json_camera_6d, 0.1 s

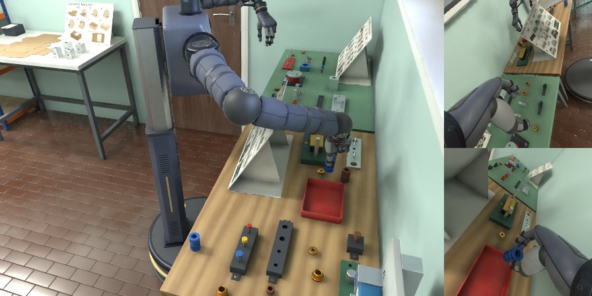R 362 38 1211, 3 83 56, 40 -52 75, 24, tips 15 27 124, 24 66 125, 6 67 125, -10 43 56, -22 42 51. L 209 -527 1784, 4 83 56, -45 -49 75, 57, tips 15 -11 124, 24 -82 125, 6 -83 126, -10 -40 66, -21 -40 59. Base. Camera 1672, -4 -83 -56
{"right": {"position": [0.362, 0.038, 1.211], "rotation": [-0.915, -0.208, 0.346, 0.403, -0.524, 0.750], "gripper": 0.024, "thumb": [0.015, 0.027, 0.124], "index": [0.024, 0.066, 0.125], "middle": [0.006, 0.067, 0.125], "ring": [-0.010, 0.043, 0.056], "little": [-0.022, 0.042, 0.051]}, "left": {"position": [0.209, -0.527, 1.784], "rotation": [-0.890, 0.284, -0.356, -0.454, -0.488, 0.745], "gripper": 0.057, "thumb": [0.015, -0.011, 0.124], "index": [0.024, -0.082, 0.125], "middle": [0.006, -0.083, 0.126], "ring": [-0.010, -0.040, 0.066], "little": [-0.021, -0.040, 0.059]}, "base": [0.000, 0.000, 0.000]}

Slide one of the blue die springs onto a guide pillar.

{"right": {"position": [0.399, 0.007, 1.237], "rotation": [-0.954, -0.140, 0.264, 0.297, -0.543, 0.785], "gripper": 0.010, "thumb": [0.016, 0.041, 0.121], "index": [0.023, 0.060, 0.123], "middle": [0.006, 0.060, 0.122], "ring": [-0.011, 0.043, 0.056], "little": [-0.021, 0.041, 0.052]}, "left": {"position": [0.209, -0.527, 1.784], "rotation": [-0.890, 0.284, -0.356, -0.454, -0.488, 0.746], "gripper": 0.056, "thumb": [0.015, -0.011, 0.124], "index": [0.024, -0.082, 0.125], "middle": [0.006, -0.083, 0.126], "ring": [-0.010, -0.040, 0.065], "little": [-0.021, -0.040, 0.059]}, "base": [0.000, 0.000, 0.000]}
